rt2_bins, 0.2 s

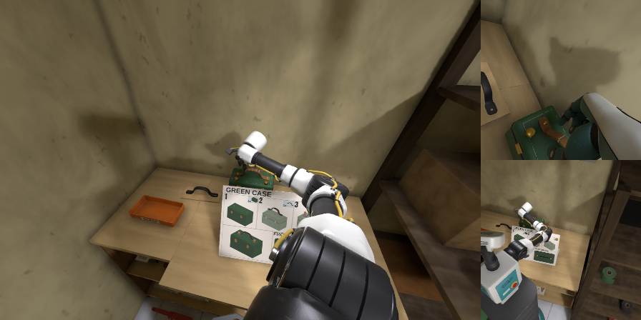R 437 -643 1009, 0 0 -100, 83 -56 0, 21, tips 15 22 125, 15 72 126, 6 43 73, -10 41 64, -22 40 58. Base. Head -54 37. Camera 41 -78 1568, 47 -65 -60, -81 -58 0

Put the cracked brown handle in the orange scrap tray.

0 117 117 129 128 128 87 201 128 128 128 128 128 128 128 128 128 128 127 129 128 128 128 128 128 128 128 128
